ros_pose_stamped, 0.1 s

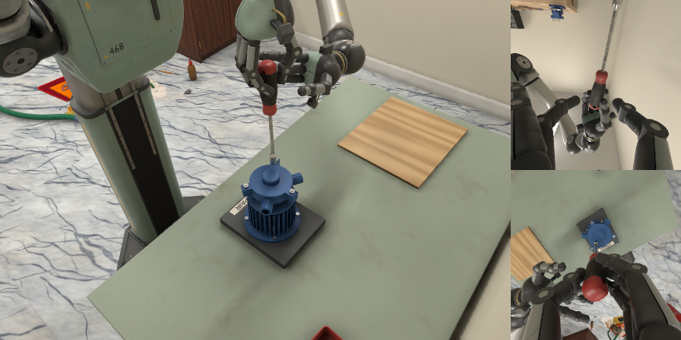R 497 26 388, 5 -2 -100, -42 -91 0, 22, tips 0 -23 145, 23 9 147, 0 17 146, -23 12 150. L 485 104 331, 1 -98 21, 100 1 0, 48, tips 0 34 145, 23 -101 131, 0 -32 147, -23 -103 129. Base. Camera 869 -401 761, -48 49 -73, 75 66 -5
right_pose: {position: {x: 0.4968, y: 0.0260, z: 0.3883}, orientation: {x: 0.976, y: -0.216, z: 0.027, w: 0.004}}
right_gripper: {position: 0.0218}
right_thumb: {thumb_x: 0.0000, thumb_y: -0.0229, thumb_z: 0.1445}
right_index: {index_x: 0.0230, index_y: 0.0086, index_z: 0.1471}
right_middle: {middle_x: 0.0000, middle_y: 0.0167, middle_z: 0.1458}
right_ring: {ring_x: -0.0230, ring_y: 0.0116, ring_z: 0.1496}
left_pose: {position: {x: 0.4849, y: 0.1041, z: 0.3311}, orientation: {x: 0.442, y: 0.445, z: -0.547, w: 0.554}}
left_gripper: {position: 0.0480}
left_thumb: {thumb_x: 0.0000, thumb_y: 0.0340, thumb_z: 0.1448}
left_index: {index_x: 0.0230, index_y: -0.1007, index_z: 0.1309}
left_middle: {middle_x: 0.0000, middle_y: -0.0317, middle_z: 0.1467}
left_ring: {ring_x: -0.0230, ring_y: -0.1026, ring_z: 0.1291}
base: {forward: 0.0000, left: 0.0000, turn_left: 0.000}

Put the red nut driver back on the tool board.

right_pose: {position: {x: 0.4967, y: 0.0263, z: 0.3887}, orientation: {x: 0.976, y: -0.216, z: 0.027, w: 0.003}}
right_gripper: {position: 0.0070}
right_thumb: {thumb_x: 0.0000, thumb_y: 0.0100, thumb_z: 0.1279}
right_index: {index_x: 0.0230, index_y: 0.0088, index_z: 0.1472}
right_middle: {middle_x: 0.0000, middle_y: -0.0256, middle_z: 0.1169}
right_ring: {ring_x: -0.0230, ring_y: -0.0017, ring_z: 0.1449}
left_pose: {position: {x: 0.4851, y: 0.0679, z: 0.3392}, orientation: {x: 0.442, y: 0.446, z: -0.546, w: 0.554}}
left_gripper: {position: 0.0475}
left_thumb: {thumb_x: 0.0000, thumb_y: 0.0337, thumb_z: 0.1448}
left_index: {index_x: 0.0230, index_y: -0.1028, index_z: 0.1289}
left_middle: {middle_x: 0.0000, middle_y: -0.0322, middle_z: 0.1466}
left_ring: {ring_x: -0.0230, ring_y: -0.1025, ring_z: 0.1292}
base: {forward: 0.0002, left: 0.0000, turn_left: 0.000}
